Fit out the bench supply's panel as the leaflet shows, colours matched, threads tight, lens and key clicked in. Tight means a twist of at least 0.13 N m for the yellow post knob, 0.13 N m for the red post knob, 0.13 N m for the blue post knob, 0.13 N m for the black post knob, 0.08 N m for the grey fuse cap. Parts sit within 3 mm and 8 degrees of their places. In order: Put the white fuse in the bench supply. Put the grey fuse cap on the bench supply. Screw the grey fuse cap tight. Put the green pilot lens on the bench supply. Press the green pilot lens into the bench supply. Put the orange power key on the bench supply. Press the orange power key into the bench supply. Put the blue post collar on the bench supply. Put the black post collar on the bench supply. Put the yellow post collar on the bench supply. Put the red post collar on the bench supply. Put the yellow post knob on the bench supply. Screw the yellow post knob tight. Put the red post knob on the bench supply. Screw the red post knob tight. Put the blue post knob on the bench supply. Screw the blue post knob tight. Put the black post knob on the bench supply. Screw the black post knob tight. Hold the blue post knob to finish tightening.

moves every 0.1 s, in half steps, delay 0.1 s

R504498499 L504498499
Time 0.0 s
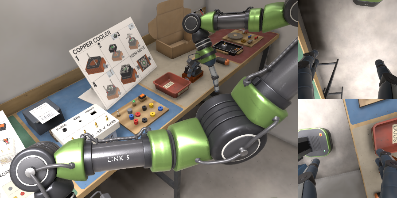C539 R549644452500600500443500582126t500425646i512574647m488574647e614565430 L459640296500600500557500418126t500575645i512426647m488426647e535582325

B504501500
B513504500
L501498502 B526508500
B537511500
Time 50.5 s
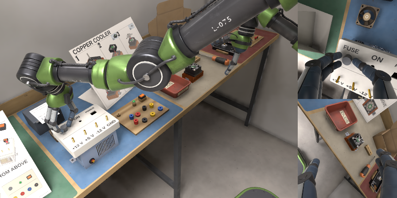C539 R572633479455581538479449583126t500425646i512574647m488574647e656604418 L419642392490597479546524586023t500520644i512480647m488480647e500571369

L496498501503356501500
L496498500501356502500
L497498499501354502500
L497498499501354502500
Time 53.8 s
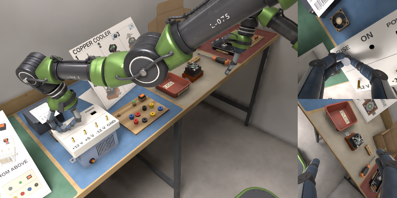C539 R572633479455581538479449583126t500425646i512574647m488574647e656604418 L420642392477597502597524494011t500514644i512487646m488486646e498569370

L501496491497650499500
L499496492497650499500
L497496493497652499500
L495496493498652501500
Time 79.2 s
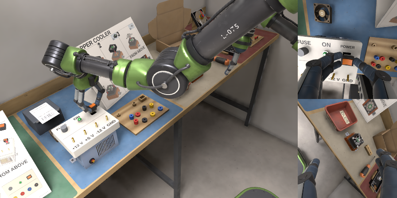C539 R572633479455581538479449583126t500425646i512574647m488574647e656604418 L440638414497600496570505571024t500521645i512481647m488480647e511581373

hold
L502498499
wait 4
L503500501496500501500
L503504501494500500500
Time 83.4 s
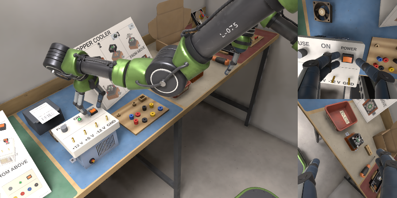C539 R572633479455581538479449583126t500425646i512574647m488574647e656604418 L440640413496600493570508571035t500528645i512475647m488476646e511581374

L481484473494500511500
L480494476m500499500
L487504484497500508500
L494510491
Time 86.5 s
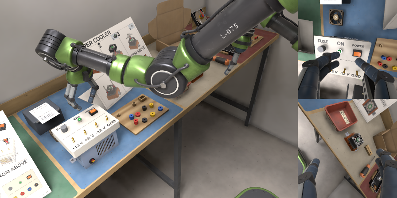C539 R572633479455581538479449583126t500425646i512574647m488574647e657604418 L436630409490599490569514571036t500527645i512474647m488474646e511581373

B478478500
B473473500
B476476500
B486485500
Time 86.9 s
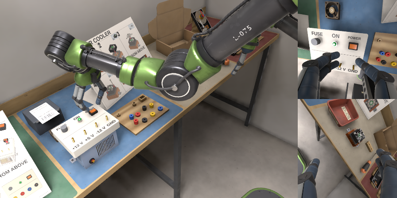C539 R584633477455581538479449583126t500425646i512574647m488574647e670604415 L448630407490599490569514571036t500527645i512474647m488474646e525581370

hold
hold
hold
hold
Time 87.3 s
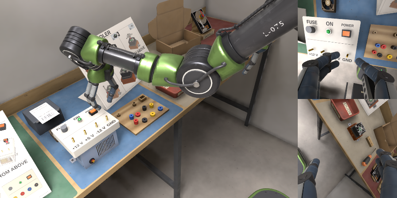C539 R589633476455581538479449583126t500425646i512574647m488574647e671604416 L453629407489599490569515571036t500527645i512474647m488474646e526580371

hold
hold
hold
hold
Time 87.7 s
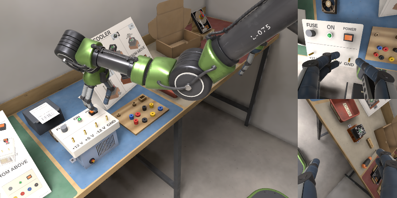C539 R587633476455581538479449583126t500425646i512574647m488574647e671604416 L451630407490599490569514571036t500527645i512474647m488474646e526581370

hold
hold
hold
hold
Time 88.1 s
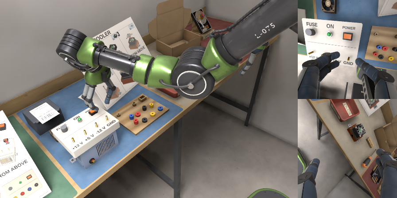C539 R587633477456581538478449583126t500425646i512574647m488574647e671604416 L450631407490599490569514571036t500527645i512474647m488474646e525581370

L507494497500500500500
Lt500501500i500498500m500498500
Lt500511503i500489503m500489503
Lt500525504i500475503m500473504
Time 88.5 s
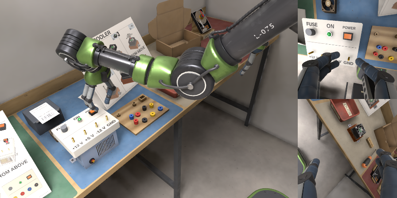C539 R587633476455581538479449583126t500425646i512574647m488574647e671604416 L451630407490599490569514571037t500528645i512474647m488473646e525581370

Lt500536502i500461501m500464502
Lt500534498i500462497m500466498
Lt500524497i500474496m500475496
Lt500514497
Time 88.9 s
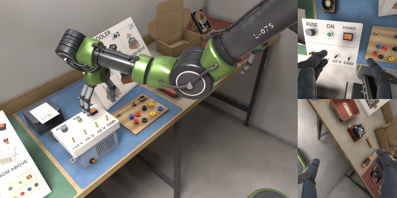C539 R587633476455581538479449583126t500425646i512574647m488574647e671604416 L451630407490599490569514571104t500561649i512439650m488440650e525580370

Lt500507498m500493498
L503498501
L506498504500498500500t500494500i500506500m500506500
L518498512502492499500t500488500i500512500m500512500
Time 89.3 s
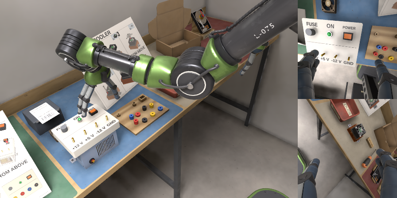C539 R587633476455581538479449583126t500425646i512574647m488574647e671604416 L451630407490599490569514571126t500575646i512427647m488427647e525580371

L534498521502484499500i500511500
L553500535504474499500t500490499i500510499m500510499
L571500549506468498500t500490499i500511499m500510499
L590506563506466498500t500489500i500511500m500511500
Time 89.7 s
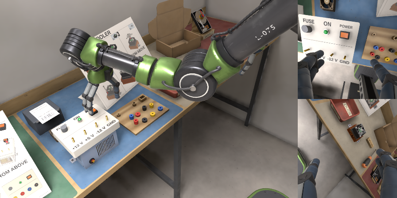C539 R587633476455581538479449583126t500425646i512574647m488574647e671604416 L454630409491599490564513575106t500562646i512439647m488439647e528583371

L607510573505464496500t500488500i500512500m500512500
L617516582505464496500t500488498i500513496m500513497
L622524584507464495500t500488494i500512493m500512493
L623534586507464497500t500487488i500513486m500513487
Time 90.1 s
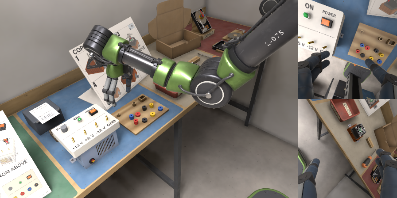C539 R587633476455581538479449583126t500425646i512574647m488574647e671604416 L469632420495599491549510587078t500548645i512454646m488453646e540590372

L622546583507464497500t500487486i500512487m500512487
L616560579508464499500t500489489i500511491m500511490
L607576573508464499500t500490494i500510496m500510495
L593596564508464499500t500491498i500506499m500509499
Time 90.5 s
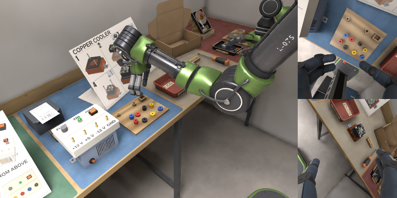C539 R587633476455581538479449583126t500425646i512574647m488574647e671604416 L490640435498600494529506596043t500531630i512471631m488471631e556598370

L577608551508464499500t500495500i500505500m500505500
L555610536506464500500t500495500i500504500m500504500
L537600522506466500500t500498499m500501499
L520582511507470501500t500498500m500502500
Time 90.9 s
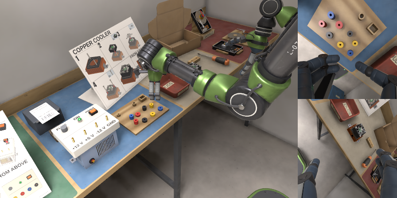C539 R587633477455581538479449583126t500425646i512574647m488574647e671604416 L501656443500600497510503599029t500524630i512478631m488478631e564600368

L510560503507476501500t500498499i500502499
L504536500t500499500i500501500
hold
hold
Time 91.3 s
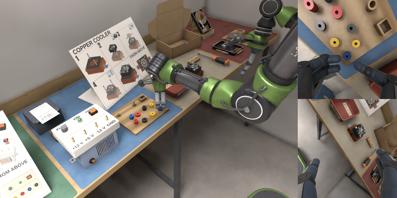C539 R587633476455581538479449583126t500425646i512574647m488574647e671604416 L503666444500600500497500600025t500522629i512479630m488479630e566601367

hold
L502498499500500500500
hold
L501500497
L499510498
L499518498
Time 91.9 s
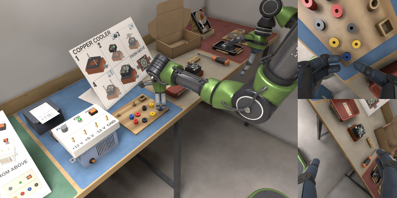C539 R587633477455581538479449583126t500425646i512574647m488574647e671604416 L503666444500600500497500600025t500522629i512479630m488479630e566601367

L500528500500498500500
L502530499
L502528499
L502524499
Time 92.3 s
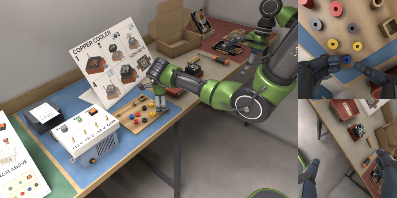C539 R587633476455581538479449583126t500425646i512574647m488574647e671604416 L503671444500600500496500600025t500522629i512479630m488479630e565601368

L502518499
L501512497
hold
hold
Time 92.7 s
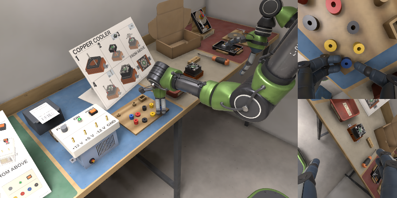C539 R587633476455581538479449583126t500425646i512574647m488574647e671604416 L503674444500600500496500600025t500522629i512479630m488479630e565600368

hold
L502500499t500500501
hold
Lt500496501i500505500m500505500
Lt500495500
Lt500495500i500505500m500505500
Lt500495500i500505500m500505500
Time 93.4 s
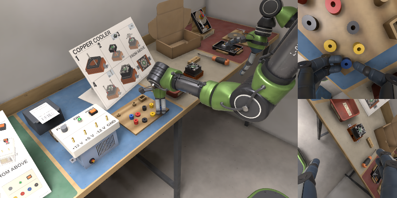C539 R587633477455581538479449583126t500425646i512574647m488574647e671604416 L503674444500600500496500600018t500518629i512483630m488483631e565600368

Lt500501500i500502500m500502500
Lt500499499i500501499m500501499
Lt500496497i500502498m500502498
Lm500503498
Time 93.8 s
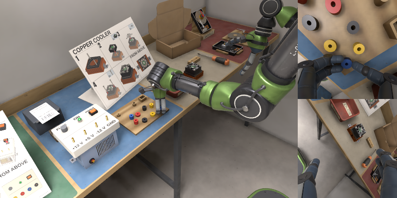C539 R587633476455581538479449583126t500425646i512574647m488574647e671604416 L503674444500600500496500600016t500518629i512485630m488484631e565600368

L502496499t500495498i500503499
L502486499
L502472499
L501452497498500501500
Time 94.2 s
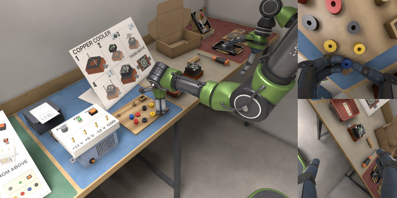C539 R587633477455581538479449583126t500425646i512574647m488574647e671604416 L503674444500600500496500600015t500516628i512485630m488484630e565600368

L498432494
L488412487
L472400474498500501500
L452396457496500500500
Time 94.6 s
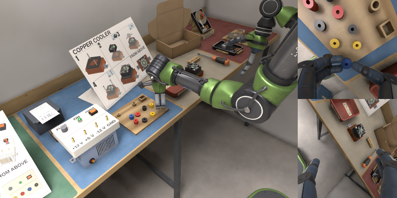C539 R587633476455581538479449583126t500425646i512574647m488574647e671604416 L502665444499600499496501600015t500516628i512485630m488484630e566601367

L434400438
L417412423
L407428414496500500500
L401444408
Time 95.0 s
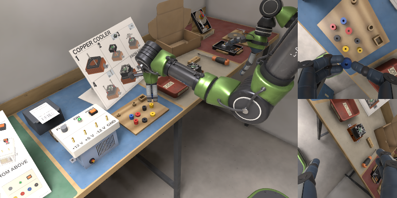C539 R587633477455581538479449583126t500425646i512574647m488574647e671604416 L493649436499600498496502600015t500516628i512485630m488484630e562600366

L395454406
L394464403496500500500
L393470401
L393478401496500500500
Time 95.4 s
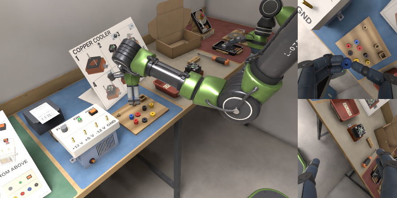C539 R587633476455581538479449583126t500425646i512574647m488574647e671604416 L475641420500600496496504600015t500516628i512485630m488484630e551597365

L394482403
L398486407496500501500
L407490414496500501500
L423492425496500501500
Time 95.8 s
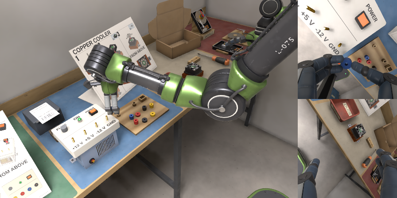C539 R587633476455581538479449583126t500425646i512574647m488574647e671604416 L460639407500600495496505600015t500516628i512485630m488484630e542593364

L439494440496500500500
L458496459t500497499i500504498
L474498474
L488500486498500501500
